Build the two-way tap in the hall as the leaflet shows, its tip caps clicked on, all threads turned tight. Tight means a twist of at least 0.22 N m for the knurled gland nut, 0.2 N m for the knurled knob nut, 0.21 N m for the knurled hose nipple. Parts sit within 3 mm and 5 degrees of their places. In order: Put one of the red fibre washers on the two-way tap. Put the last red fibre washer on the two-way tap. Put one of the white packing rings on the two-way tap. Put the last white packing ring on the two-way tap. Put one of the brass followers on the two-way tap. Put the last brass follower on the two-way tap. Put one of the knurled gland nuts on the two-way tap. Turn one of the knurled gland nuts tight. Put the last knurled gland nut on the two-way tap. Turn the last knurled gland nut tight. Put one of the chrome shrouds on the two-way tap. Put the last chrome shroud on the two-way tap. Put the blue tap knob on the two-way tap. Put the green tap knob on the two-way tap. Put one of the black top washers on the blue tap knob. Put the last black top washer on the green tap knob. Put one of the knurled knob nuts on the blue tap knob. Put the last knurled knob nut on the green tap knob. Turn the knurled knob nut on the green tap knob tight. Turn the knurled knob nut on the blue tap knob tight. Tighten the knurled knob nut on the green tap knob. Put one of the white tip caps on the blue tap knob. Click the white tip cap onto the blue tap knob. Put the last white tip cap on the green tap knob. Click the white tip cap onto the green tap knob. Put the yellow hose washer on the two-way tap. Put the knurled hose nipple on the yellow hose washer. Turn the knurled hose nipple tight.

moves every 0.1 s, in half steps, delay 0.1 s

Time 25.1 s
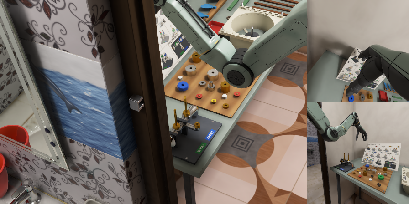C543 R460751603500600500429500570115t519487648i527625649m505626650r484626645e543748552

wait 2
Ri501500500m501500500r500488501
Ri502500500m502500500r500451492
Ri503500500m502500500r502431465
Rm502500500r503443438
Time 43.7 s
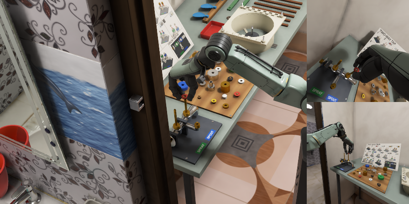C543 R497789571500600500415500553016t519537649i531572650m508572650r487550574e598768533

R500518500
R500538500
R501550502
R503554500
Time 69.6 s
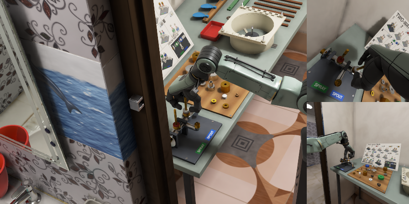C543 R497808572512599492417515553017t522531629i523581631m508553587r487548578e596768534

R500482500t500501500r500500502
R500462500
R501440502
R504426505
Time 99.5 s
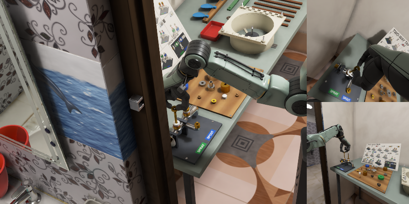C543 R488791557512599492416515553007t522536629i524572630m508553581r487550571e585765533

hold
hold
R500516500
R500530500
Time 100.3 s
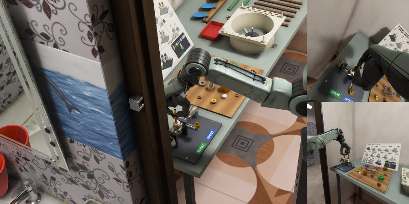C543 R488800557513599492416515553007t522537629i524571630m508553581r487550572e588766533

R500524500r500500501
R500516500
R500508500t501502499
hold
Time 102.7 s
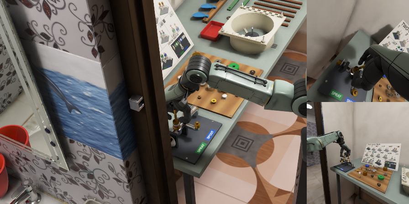C543 R488803558512599492416514553016t522532629i523581630m508552589r487549580e589766533

R500424500
R499434498
R500454500
R500476500
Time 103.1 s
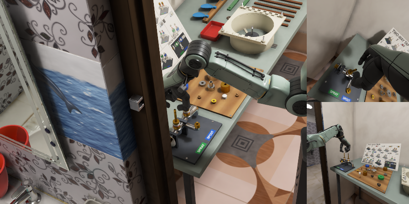C543 R488788557512599492416514553015t522532629i523581630m508552590r487549580e584765534

hold
hold
hold
Rt501499501i500502503m500500501
Rt501491511i500512514m499502516
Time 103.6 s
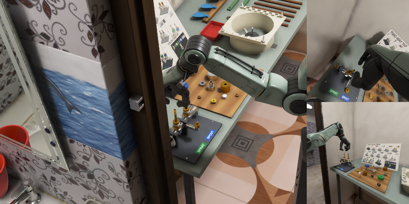C543 R488787557512599492416515553015t522532629i523581630m508552590r487549580e583765534

Rt501475519i502528519m498514540
Rt501464517i503537513m499549554
Rt499466507i506528504m501562540
Rt496481499i506513499m502555516
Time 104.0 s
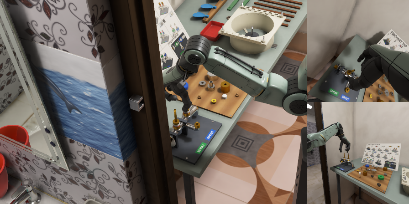C543 R488787557512599492416515553064t523507649i524611650m506569634r487549580e583765534

Rt496492498i505504499m501530502
hold
hold
R501498502t500501501i500499501m501500500
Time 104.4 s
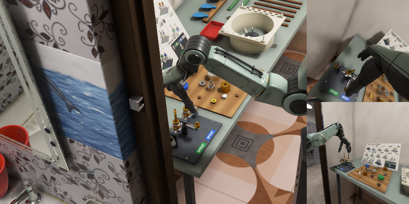C543 R488787557512599492416515553115t519487648i531625649m508625650r487549580e583765534

R502484506t500504501i500493501m500496500
R505472516t500508501i500489501m500493500
R511480549501504502500t500510501i500490500m500490500
R518496581501506502500t500510501m500490500
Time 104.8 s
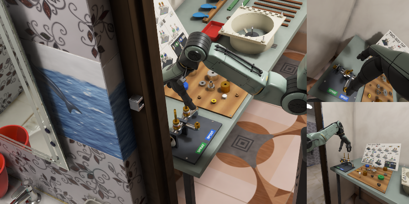C543 R489783560512599492416514553106t519492648i531615652m508620650r487549580e582764536

R521508596501508502500i500495499m500489500
R523514602502510503500t500505499i500492500m500489500
R524518599502510503500t500503498i500490500m500489500
R522520598504510502500t500506499i500490500m500490500
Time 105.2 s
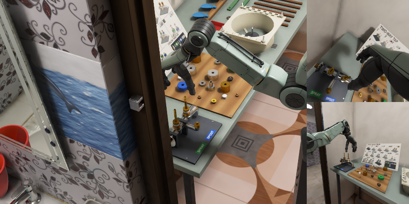C543 R493785582510599492420512559084t519503649i531606650m508606650r487549580e584764542

R522522598505510504500t500508500i500490500m500490500
R524524599505512504500t500510500i500490500m500490500
R524524599505512504500t500511500i500490500m500494500
R522524598505512504500t500510500i500495500m500495500
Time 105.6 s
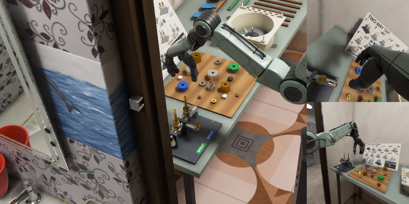C543 R498790604507600494425509565061t519513649i531593650m508593650r487549580e586763548

R522526598505512504500t500510500i500497500m500496500
R522524598505512504500t500503499i500496499m500496499
R522524598505512504500t501517497i499489498m500489497r500500497
R522526598505512504500t500501500i500500499m500499500r500499500
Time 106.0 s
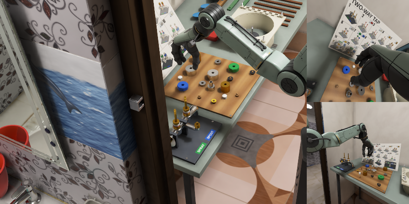C543 R503796627504600496431506572045t520523648i531586650m508587649r487549580e585761555

R521524599505510504500t500504500i500501500m500499500r500500501
R521524599505510504500t499494501i501506501m500505501
R521524596505510504500m500503501
R521528592505508504500
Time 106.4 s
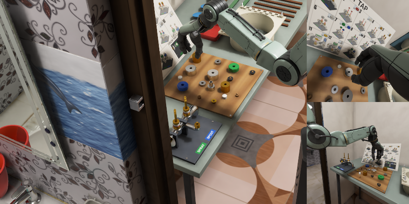C543 R507801646502600497436503577039t520527648i531586649m508585649r487548580e584758563

R517536577504506502500t500499500
R512546553503504500500
R504546529
R500538510503502500500
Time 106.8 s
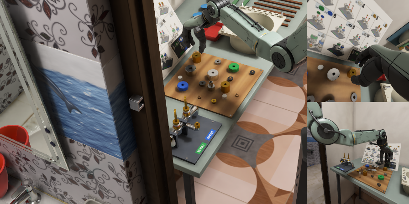C543 R511809663500600499440501580044t519525648i531588650m508588650r487549580e583754572

R500520500
R499506498503500500500
hold
R499500498
